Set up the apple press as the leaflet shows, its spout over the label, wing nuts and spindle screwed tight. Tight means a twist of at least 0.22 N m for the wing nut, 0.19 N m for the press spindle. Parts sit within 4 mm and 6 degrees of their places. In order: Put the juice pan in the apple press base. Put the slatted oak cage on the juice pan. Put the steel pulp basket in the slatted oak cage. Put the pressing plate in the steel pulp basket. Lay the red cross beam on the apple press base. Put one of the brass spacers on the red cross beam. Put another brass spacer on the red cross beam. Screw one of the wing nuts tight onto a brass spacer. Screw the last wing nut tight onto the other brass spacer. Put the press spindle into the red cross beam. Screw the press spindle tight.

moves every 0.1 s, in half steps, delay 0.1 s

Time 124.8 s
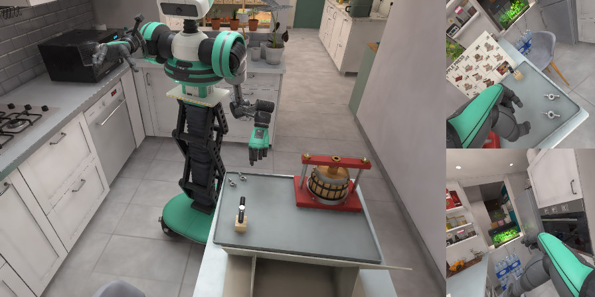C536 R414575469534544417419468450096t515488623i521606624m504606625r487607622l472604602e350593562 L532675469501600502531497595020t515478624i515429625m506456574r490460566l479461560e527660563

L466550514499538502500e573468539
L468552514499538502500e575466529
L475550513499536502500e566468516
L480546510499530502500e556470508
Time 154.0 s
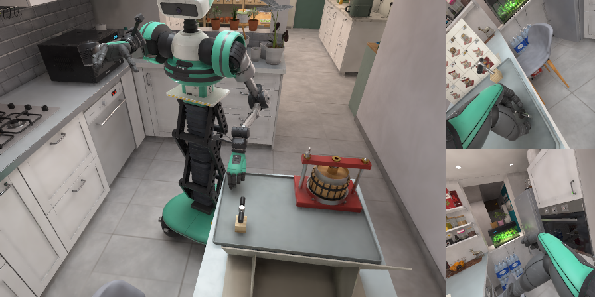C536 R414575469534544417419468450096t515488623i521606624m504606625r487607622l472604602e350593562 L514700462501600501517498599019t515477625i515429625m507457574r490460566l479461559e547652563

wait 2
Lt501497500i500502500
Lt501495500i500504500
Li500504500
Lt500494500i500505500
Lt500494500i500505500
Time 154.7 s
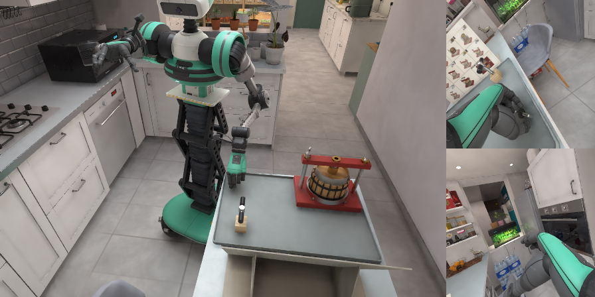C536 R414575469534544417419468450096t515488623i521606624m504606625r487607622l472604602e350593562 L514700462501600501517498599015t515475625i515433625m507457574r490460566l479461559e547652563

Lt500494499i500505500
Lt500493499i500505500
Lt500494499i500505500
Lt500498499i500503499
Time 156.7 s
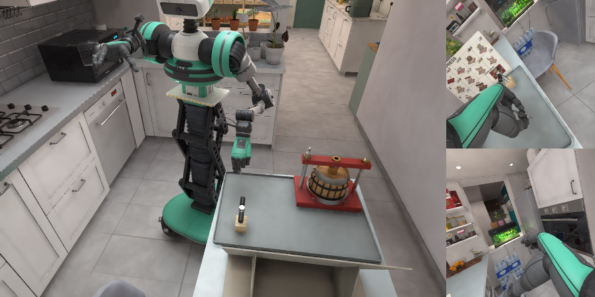C536 R414575469534544417419468450096t515488623i521606624m504606625r487607622l472604602e350593562 L521672460501600501516499599007t515469624i515439625m507455563r490457556l478459551e553649559

L565416488501486498500t501487496i502512496
L577424486502482501500t501486495i502514495
L583432486502480501500t502484495i503515495
L589442486500480500500
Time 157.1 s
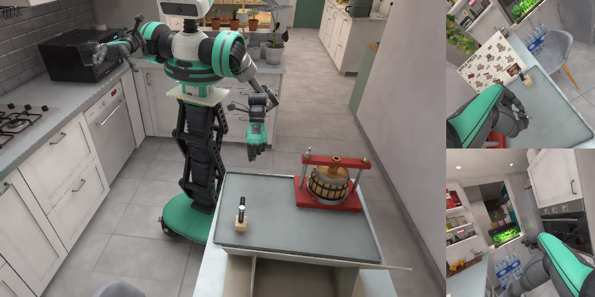C536 R414575469534544417419468450096t515488623i521606624m504606625r487607622l472604602e350593562 L535658458501600501505499600006t515469624i516440625m507455563r490457556l478459551e556648553

L594450485501480498500
L596454484501480498500t502487496i501513495m500499499
L598456485500480500500t502486496i501515495
L598460485500480500500t502485495i501515494e525480477
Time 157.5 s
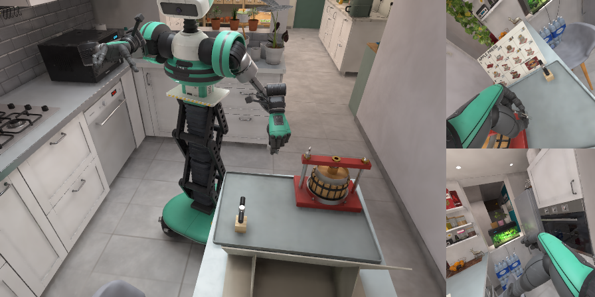C536 R414575469534544417419468450096t515488623i521606624m504606625r487607622l472604602e350593562 L557647454500600501489499599007t515469624i516440625m507455562r490457556l478459551e560646548

L599460483501482498500
L599458483501482498500
L598458485499480497500
L598460485499480497500
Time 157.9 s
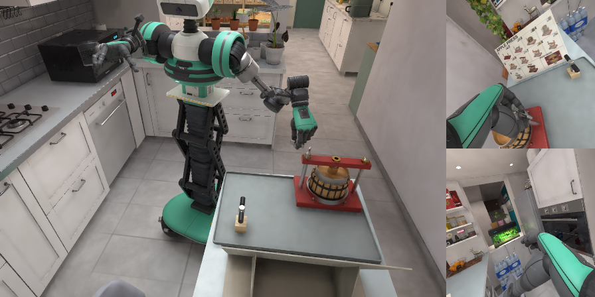C536 R414575469534544417419468450096t515488623i521606624m504606625r487607622l472604602e350593562 L576639451500600501477499597006t515469624i516440625m507454562r490457556l478459551e565640541

L598460485501480498500
L598458485500480500500
L598458485501480498500
L600462485499480497500e527454471
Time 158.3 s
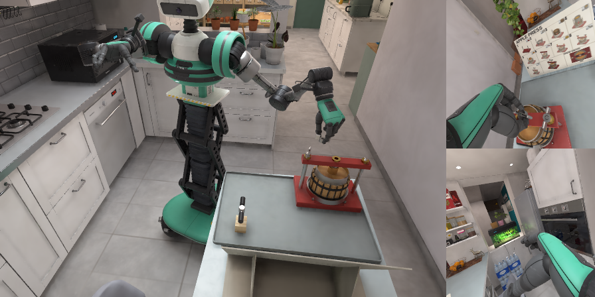C536 R414575469534544417419468450096t515488623i521606624m504606625r487607622l472604602e350593562 L599630448500600501462499592006t515469624i516440625m507454562r490457556l478459551e570633534

L601466483499480497500
L603476484499480497500
L603488484501480498500
L599514483501480498500
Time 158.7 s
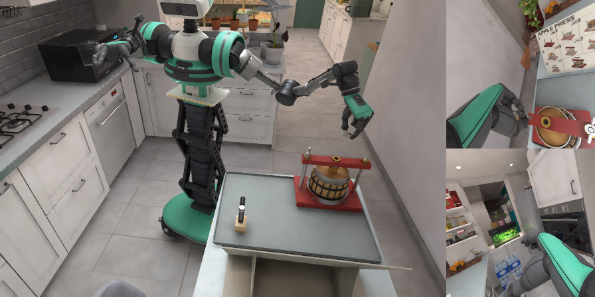C536 R414575469534544417419468450096t515488623i521606624m504606625r487607622l472604602e350593562 L617626445499600501451499587006t515469624i516440625m507454562r490457556l478459551e575623527

L590540484499480497500
L565562490499482497500
L540572494499486496500
L520564498499492496500e496518513
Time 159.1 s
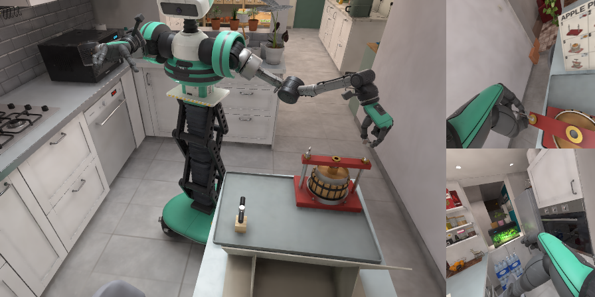C536 R415575469534544417419468450096t515488623i521606624m504606625r487607622l472604602e350593562 L632639443500600501440499580006t515469624i516440625m507454562r490457556l478459551e575622525

L506548500
L500526500
Lt501490498i502510497
Lt500494499i501506499
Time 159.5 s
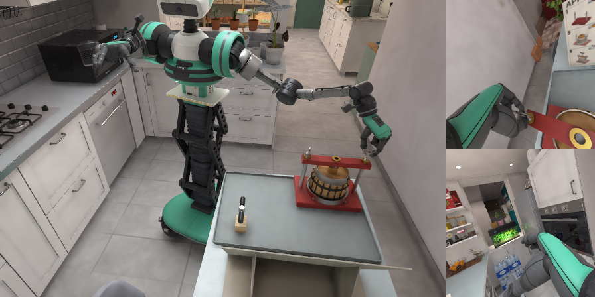C536 R414575469534544417419468450096t515488623i521606624m504606625r487607622l472604602e350593562 L633643443501600501439500580007t515469624i516440625m507454562r490457556l478459551e574624527

Lm500501501
hold
L499502502499498502500
L501504503
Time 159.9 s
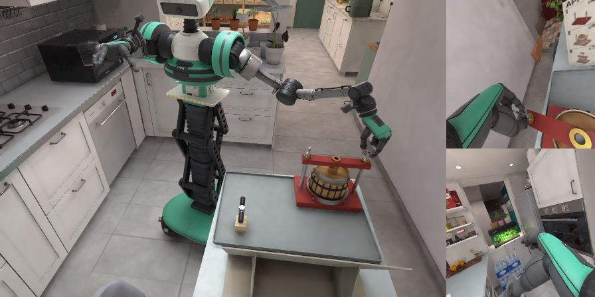C536 R414575469534544417419468450096t515488623i521606624m504606625r487607622l472604602e350593562 L633644443500600501439499579007t515469624i516439626m507455563r490457556l478459551e574624527

L501506503
L499506502
L500508500
L500510500
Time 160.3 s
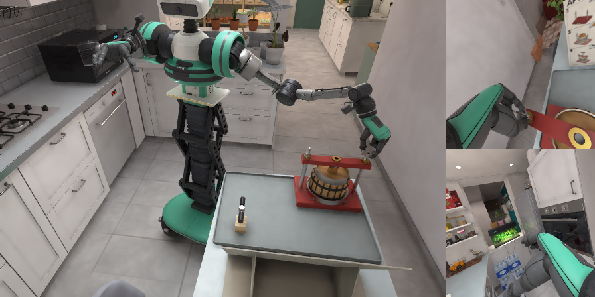C536 R414575469534544417419468450096t515488623i521606624m504606625r487607622l472604602e350593562 L633645443500600501439499579007t515469624i516439626m507455563r490457556l478459551e574624527

L500510500
L500510500
L500510500
L499512502t501493498i501508497
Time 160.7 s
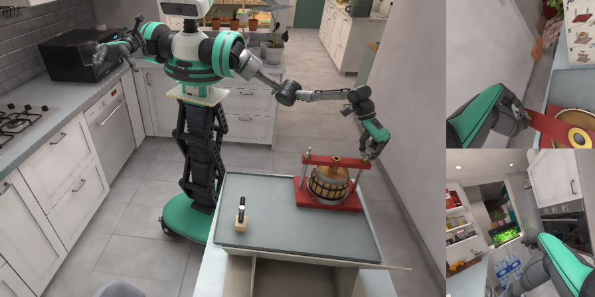C536 R414575469534544417419468450096t515488623i521606624m504606625r487607622l472604602e350593562 L633647443500600501439499579007t515470624i516440626m507455563r490457556l478459551e573625528

Lt501490497i501509497
L502504501t501488496i501510496
L502504501t502487496i502512496
Lt501485496i502513496
L502504501502502501500t501484495i502514495
L502504501502514501500
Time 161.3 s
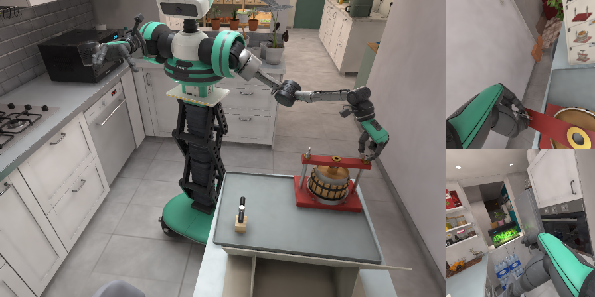C536 R414575469534544417419468450096t515488623i521606624m504606625r487607622l472604602e350593562 L633648443500600501439499579006t515469624i516440625m507455563r490457556l478459551e573625528

L502502501499528502500
L502502501499536502500
L502502501500540500500
L500502500500540500500
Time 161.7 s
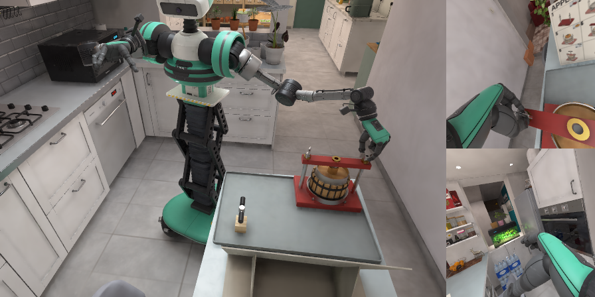C536 R414575469534544417419468450096t515488623i521606624m504606625r487607622l472604602e350593562 L632648443499600501460499591006t517469624i516441625m507455563r490457556l478459551e574624527

L500502500500536500500
L502502501500522500500
L502502501
L502502501500502500500
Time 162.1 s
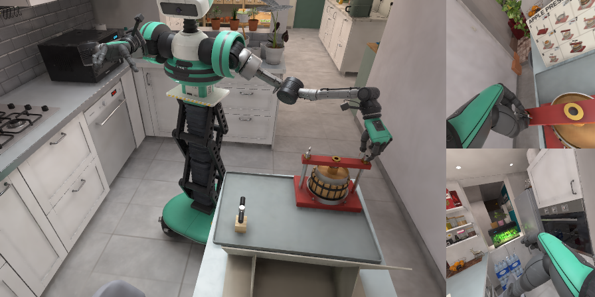C536 R414575469534544417419468450096t515488623i521606624m504606625r487607622l472604602e350593562 L632648443500600501475499597006t517469624i516441625m507455563r490457556l478459551e575621525

hold
hold
Lt499505500i500501500l501500500
Lt498514501i500501500
Lt498515501i500501500
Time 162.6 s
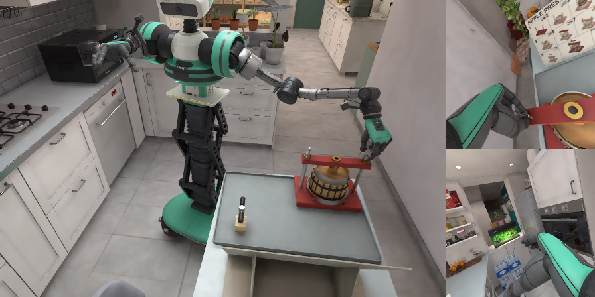C536 R414575469534544417419468450096t515488623i521606624m504606625r487607622l472604602e350593562 L632648443500600501476499597009t517472624i516440625m507455563r490457556l478459551e575621525

Lt498515501i500501500
Lt498515500
Lt498513499
Lt498510499
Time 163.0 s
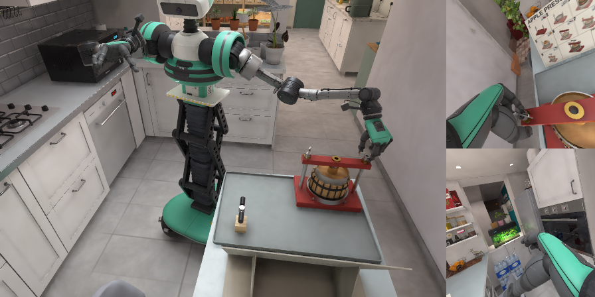C536 R414575469534544417419468450096t515488623i521606624m504606625r487607622l472604602e350593562 L633648443500600501476499597031t514494625i515439626m507455563r490457556l479459551e575621525

Lt499507499
hold
Lt500502500
hold
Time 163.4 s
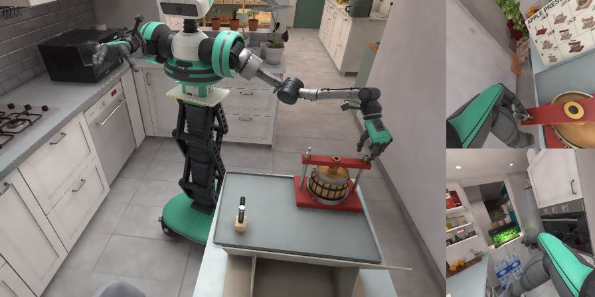C536 R414575469534544417419468450096t515488623i521606624m504606625r487607622l472604602e350593562 L632648443500600501476499597038t513501624i515439626m507455563r490457556l479459551e575621525

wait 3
L499500502
hold
hold
L499500502
hold
hold
L482492498500496500500
L462484500500492500500
L463486517500490500500
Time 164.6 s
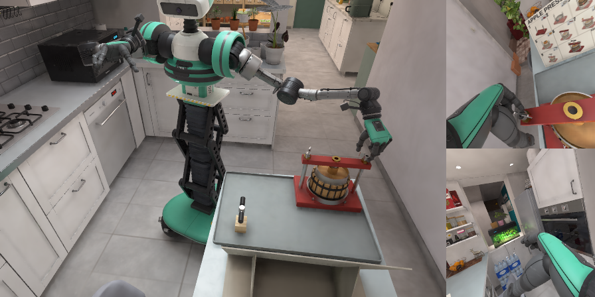C536 R415575468534544417419468450096t515488623i521606624m504606625r487607622l472604602e350593562 L630648443500600501474499597038t513501624i515439625m507455563r490457556l479459551e574624527

L475494536499490502500
L498498544499490502500t499501500
L518500542502492501500e502508526
L537500529502492501500
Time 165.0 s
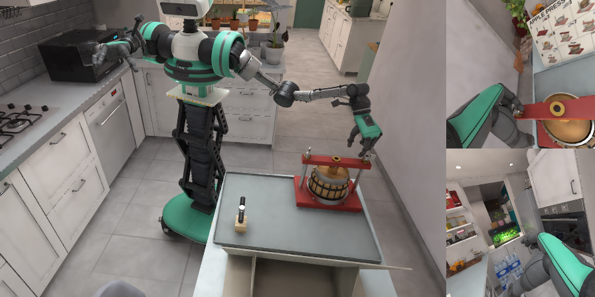C536 R414575469534544417419468450096t515488623i521606624m504606625r487607622l472604602e350593562 L627646451500600501466499594040t512501624i515438626m507455563r490457556l479459551e573629533

L544500513502490501500
L546500490500490500500
L539502471500490500500
L521504456500490500500
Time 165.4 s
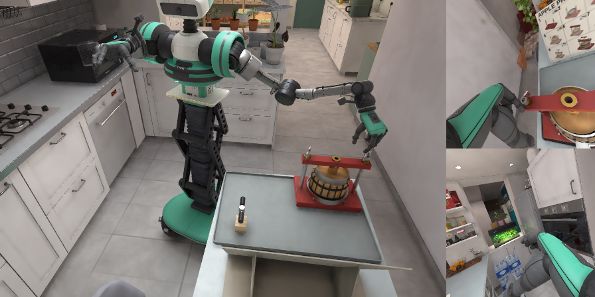C536 R414575469534544417419468450096t515488623i521606624m504606625r487607622l472604602e350593562 L636646450499600501460499592037t512502624i516444624m507455563r490457556l479459551e575624530

L500504451501490498500
L477502456501490498500
L460500470500490500500
L450498492500490500500
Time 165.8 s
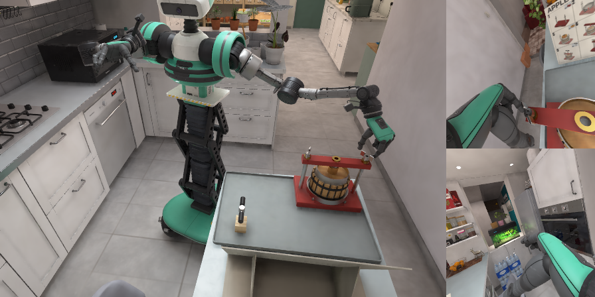C536 R415575468534544417419468450096t515488623i521606624m504606625r487607622l472604602e350593562 L634647442499600501454498589038t512502624i516442625m507455563r490457556l479459551e574623526

L451498513500490500500
L464500532500492500500
L481500544500492500500
L504500546499490502500
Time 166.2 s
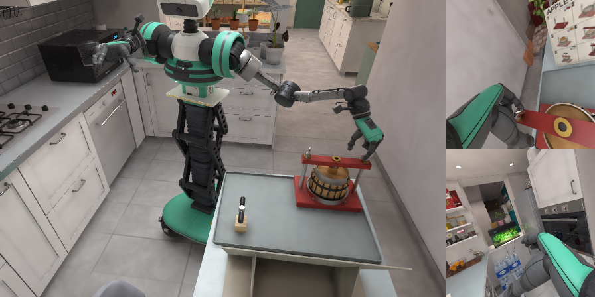C536 R414575468534544417419468450096t515488623i521606624m504606625r487607622l472604602e350593562 L625647445500600501448499586040t512502624i515438626m507455563r490457556l479459551e572630532

L525500540499490502500
L540500524502492501500e508488507
L546502507502490501500
L546502484500490500500
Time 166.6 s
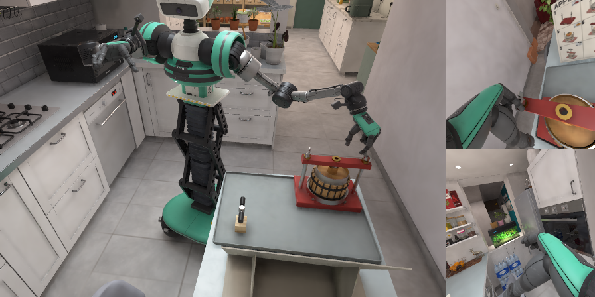C536 R414575469534544417419468450096t515488623i521606624m504606625r487607622l472604602e350593562 L630646452499600501443499582038t512502624i516442625m507455563r490457556l479459551e573629534

L535504465500490500500
L514502452501490498500
L493502451501490498500
L471500461500490500500
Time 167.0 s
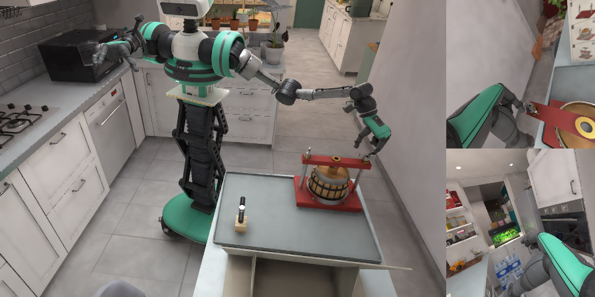C536 R415575469534544417419468450096t515488623i521606624m504606625r487607622l472604602e350593562 L636647445499600501437499578038t512502624i516443625m507455563r490457556l479459551e574624527

L456500475500490500500
L450498498500490500500
L454498518500492500500
L468500538500492500500
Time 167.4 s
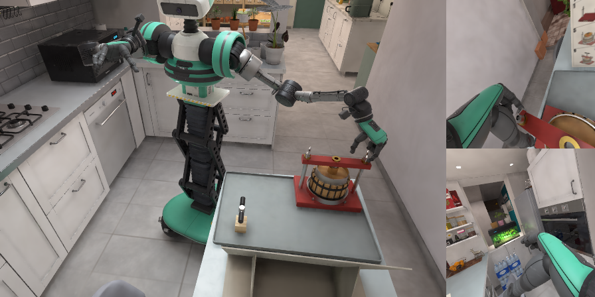C536 R415575468534544417419468450096t515488623i521606624m504606625r487607622l472604602e350593562 L627647442499600501431498573040t512502624i515438626m507455563r490457556l479459551e572628529

L488500547500490500500
L511500544499490502500
L530500536501490503500
L542500518502492501500e510486501
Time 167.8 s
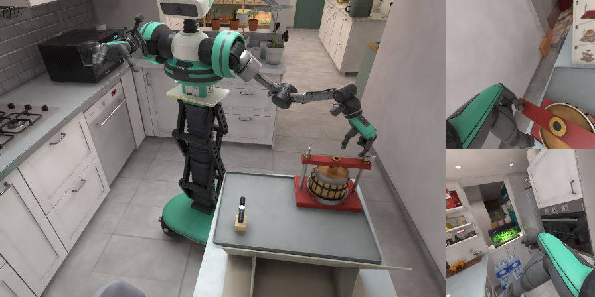C536 R414575469534544417419468450096t515488623i521606624m504606625r487607622l472604602e350593562 L627647450499600500426499567039t512502624i516441625m507455563r490457556l479459551e571631534

L549504500502490501500
L544504477500490500500
L530504462500490500500
L508502452501490498500
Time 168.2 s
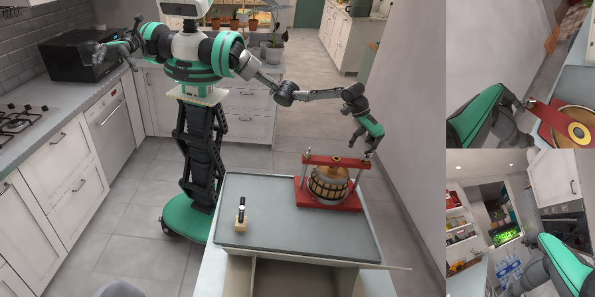C536 R414575469534544417419468450096t515488623i521606624m504606625r487607622l472604602e350593562 L635647448498600501422498562037t512502624i516443625m507455563r490457556l479459551e573626529

L484500453501490498500
L463500464500490500500
L453498482500490500500i500499500
L452498505500490500500
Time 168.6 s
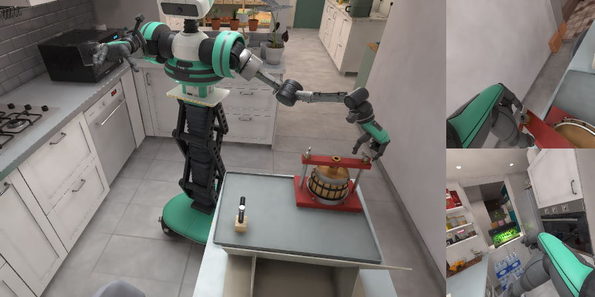C536 R415575468534544417419468450096t515488623i521606624m504606625r487607622l472604602e350593562 L631648440499600501418498557040t512502624i515439626m507455563r490457556l479459551e573625525

L458498524498492499500
L476500540500492500500
L497500547502490501500
L518500542501490503500e502506524
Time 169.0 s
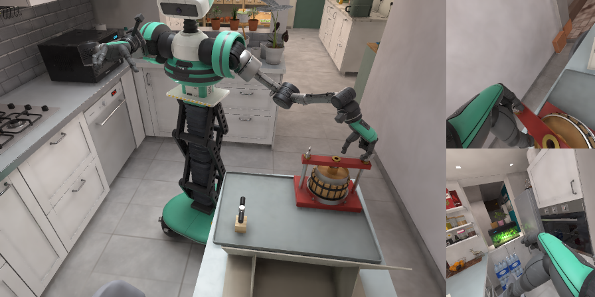C536 R414575468534544417419468450096t515488623i521606624m504606625r487607622l472604602e350593562 L624647447499600501413499550040t512502624i516438626m507455563r490457556l479459551e571630531

L534500530499492502500
L546504513502490501500
L549504493502490501500
L539504471500490500500
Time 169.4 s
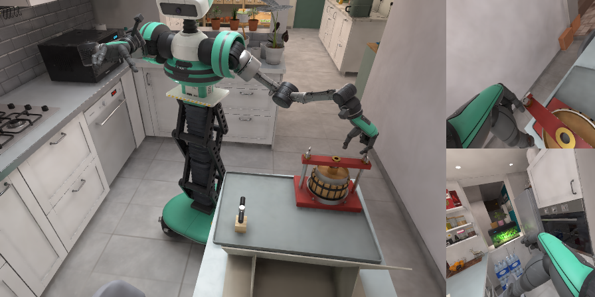C536 R414575469534544417419468450096t515488623i521606624m504606625r487607622l472604602e350593562 L632647450499600501410498544037t512502624i516444624m507455563r490457556l479459551e573628530

L524504455500490500500
L502502450500490500500
L479500455501490498500
L462500470501490498500
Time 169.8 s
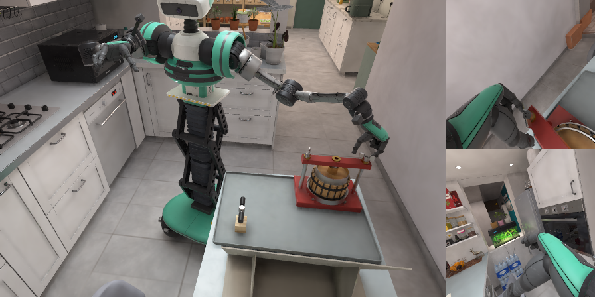C536 R415575469534544417419468450096t515488623i521606624m504606625r487607622l472604602e350593562 L634648442498600501408498538039t512502624i516441625m507455563r490457556l479459551e573623523

L451502490500490500500
L454504512498492499500
L464504530500492500500
L486504542499490502500e498520531
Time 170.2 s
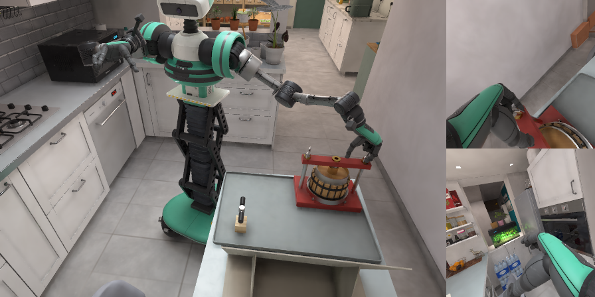C536 R414575468534544417419468450096t515488623i521606624m504606625r487607622l472604602e350593562 L625648441499600501405499532040t512502624i515438626m507455563r490457556l479459551e572627525

L505504542499490502500
L509502528
hold
L503502509502498501500
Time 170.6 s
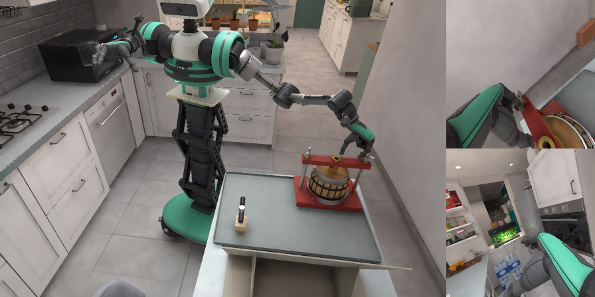C536 R414575468534544417419468450096t515488623i521606624m504606625r487607622l472604602e350593562 L624649447499600500404499528038t512502624i517442625m507455563r490457556l479459551e571629528

hold
L506498508t503497500i498484500m499501511r500503510l500502509
L506484508t503491500
L511466506500494500500t502488500i498484501
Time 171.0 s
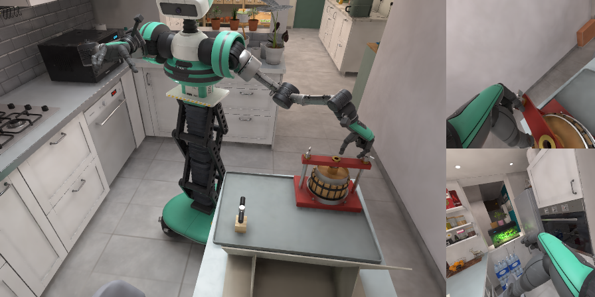C536 R414575468534544417419468450096t515488623i521606624m504606625r487607622l472604602e350593562 L624648447499600501404498528034t514498624i517440623m506457572r490460564l479461558e572628528

L530462498500488500500t501487500
L545480492500482500500t500497500i498491501
L547504491500480500500t501495500i499496501m500500499r500500499l500500499
L537524489500484500500t501490499i501509498m500500497r500500497l500500497
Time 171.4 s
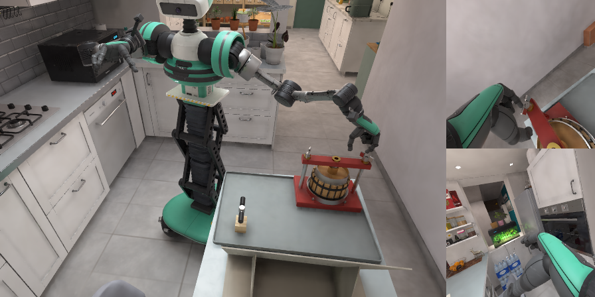C536 R415575469534544417419468450096t515488623i521606624m504606625r487607622l472604602e350593562 L631644446498600501401498517031t515488624i515428625m506456574r490460566l478461560e573623523

L520530492500490500500t501483498i502515497m500500497l501500497
L506528496t499497500i499494501m500500502r500500501l501500501
L498516499t499502501m500500502l500500502
Lm500500502
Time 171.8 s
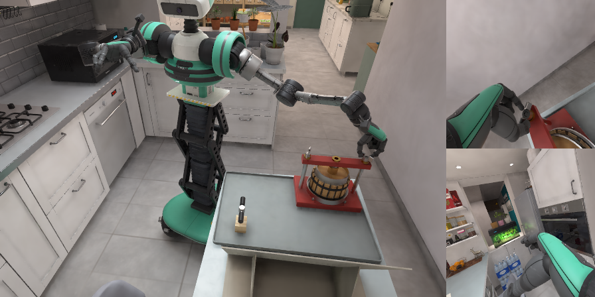C536 R414575468534544417419468450096t515488623i521606624m504606625r487607622l472604602e350593562 L634650445498600501401498513018t515478624i516432624m506457573r490460565l479461558e573623522

Lm500500501
hold
Lt501492500i503505500
Lt500492501i502503501
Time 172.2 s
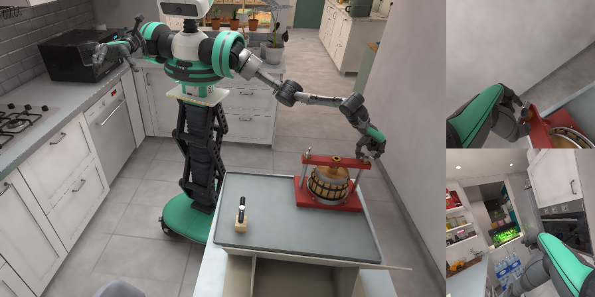C536 R415575469534544417419468450096t515488623i521606624m504606625r487607622l472604602e350593562 L633650445498600501401498513022t515478624i516427625m506457574r490460566l478461559e573623522

Lt502483496i503507499
Lt502483496i502507499
Lt502483495i502507499
Lt502483494i502507498
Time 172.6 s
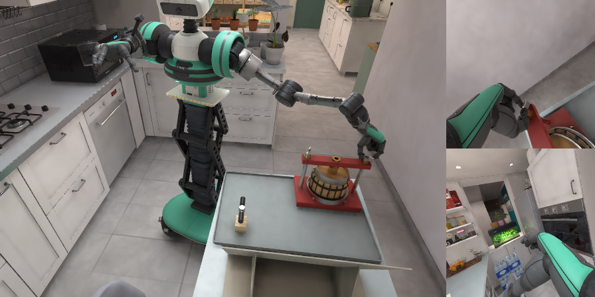C536 R414575469534544417419468450096t515488623i521606624m504606625r487607622l472604602e350593562 L633650445498600501401498513008t516468624i519435625m506457574r490460566l478461559e573623522

Lt501483494i502507498
Li501507498
Li501507498
hold
Li501507498
hold
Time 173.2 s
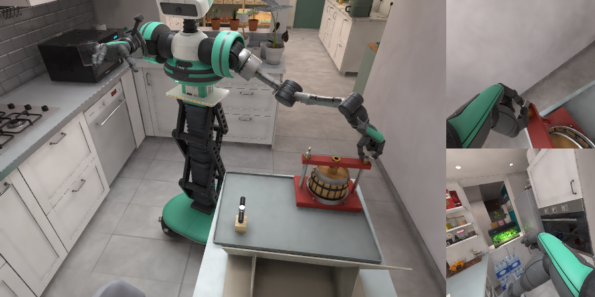C536 R414575469534544417419468450096t515488623i521606624m504606625r487607622l472604602e350593562 L633650445498600501401498513005t517467623i523437624m506457574r490460566l478461559e573623522

hold
L505494491499514497500t499491498i493503499m500500499r500500499
L504492487499530497500t501479492i495515494m500500497r500500497l500500497
L504494489500536500500t504468486i499525489l501500497
L504494495500536500500m500500497r500500497
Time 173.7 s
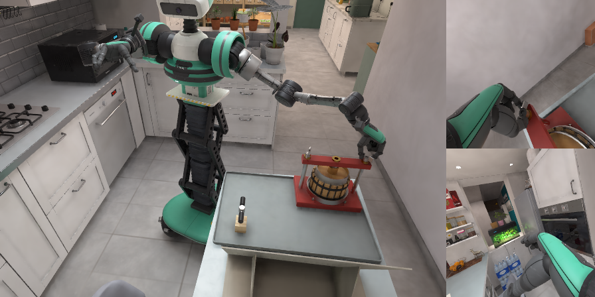C536 R414575469534544417419468450096t515488623i521606624m504606625r487607622l472604602e350593562 L633650444498600502404498529006t514468624i516439624m506457572r490460563l479461557e573624523

L503494497498538499500t505466485i504524490m500500497r500500497l501499498e506502519
L503494497498538499500m500500497l500499498
L503494497498538499500t503465484i505524489m500500497r500500497l500500498
L503494497499536497500t501464484i505526488m500500497l500500498
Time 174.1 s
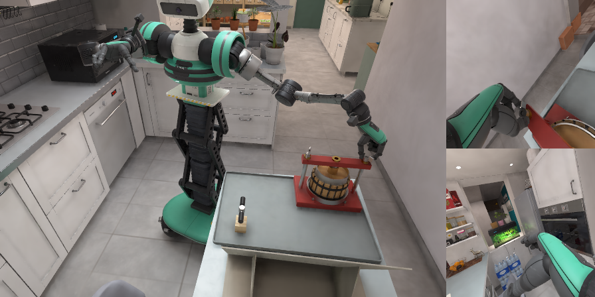C536 R414575469534544417419468450096t515488623i521606624m504606625r487607622l472604602e350593562 L633649444499600502417498555005t519468624i516439624m506456568r491460559l479460554e573625527

L504494495499536497500t499464484m500500497r500499497l500499498
L504494495498538499500
L504496495498538499500t497464484i505527488m500500497l500499498
L504496495498538499500i505528487r499499499
